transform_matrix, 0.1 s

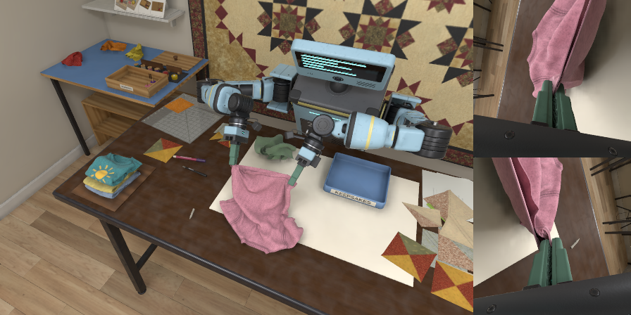R 566 -238 145, 65 19 -73, 75 -8 65, 3. L 563 -17 146, 64 -19 -75, -77 -7 -63, 3. Base. Camera 1265 152 900, -65 -35 -68, -46 89 -1
right matrix: -0.066 0.753 0.654 0.566 0.980 -0.075 0.186 -0.238 0.189 0.653 -0.733 0.145; gripper: 0.003
left matrix: -0.068 -0.769 0.636 0.563 -0.978 -0.074 -0.194 -0.017 0.196 -0.635 -0.747 0.146; gripper: 0.003
base: 0.000 0.000 0.000

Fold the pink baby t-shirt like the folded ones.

right matrix: -0.068 0.784 0.617 0.548 0.980 -0.064 0.189 -0.230 0.187 0.618 -0.764 0.128; gripper: 0.006
left matrix: -0.069 -0.796 0.601 0.544 -0.979 -0.061 -0.194 -0.008 0.191 -0.602 -0.776 0.129; gripper: 0.000
